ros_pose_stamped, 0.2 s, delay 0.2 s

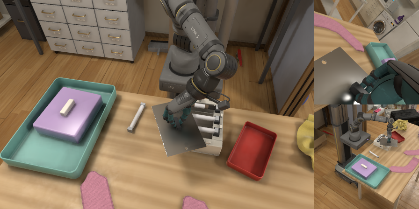R 523 36 132, -1 0 -100, 43 -90 0, 7, tips 12 29 104, 18 48 106, 3 50 105. Base. Camera 941 77 689, -64 -16 -75, -23 97 -1
pose: {position: {x: 0.5226, y: 0.0357, z: 0.1320}, orientation: {x: -0.975, y: -0.223, z: 0.006, w: 0.001}}
gripper: {position: 0.0073}
thumb: {thumb_x: 0.0123, thumb_y: 0.0292, thumb_z: 0.1043}
index: {index_x: 0.0176, index_y: 0.0484, index_z: 0.1059}
middle: {middle_x: 0.0033, middle_y: 0.0497, middle_z: 0.1048}
base: {forward: 0.0000, left: 0.0000, turn_left: 0.000}

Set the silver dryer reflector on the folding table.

pose: {position: {x: 0.5944, y: -0.0142, z: 0.1293}, orientation: {x: -0.920, y: -0.391, z: 0.000, w: 0.000}}
gripper: {position: 0.0000}
thumb: {thumb_x: 0.0137, thumb_y: 0.0435, thumb_z: 0.0996}
index: {index_x: 0.0169, index_y: 0.0375, index_z: 0.1019}
middle: {middle_x: 0.0035, middle_y: 0.0460, middle_z: 0.1032}
base: {forward: 0.0001, left: -0.0001, turn_left: 0.000}
